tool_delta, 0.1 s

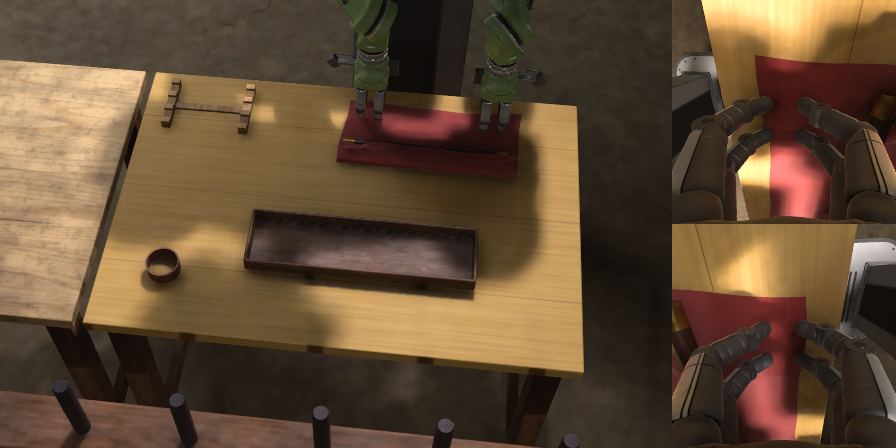R 60 1574 1375, 0 100 0, 13 0 99, 22, tips 18 -20 146, 18 19 146, -18 20 146, -18 -20 146. L 308 1574 1341, 0 100 0, -13 0 -99, 23, tips 18 19 146, 18 -19 146, -18 -19 146, -18 20 146. Base. Camera 1589, -1 83 56, 100 1 0

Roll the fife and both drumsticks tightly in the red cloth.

R500499502500500500491t500505500i500496500m500496500r500504500 L500501503500500500491t500495500i500504500m500504500r500496500 B500500500
